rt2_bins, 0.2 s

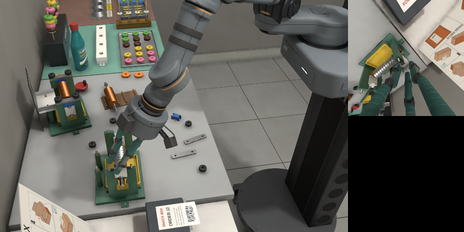R 696 217 135, 48 1 -88, -4 100 -1, 27. Base. Camera 648 866 821, -12 -76 -64, -99 16 0

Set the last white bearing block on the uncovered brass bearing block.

0 128 128 124 128 128 128 208 128 128 128
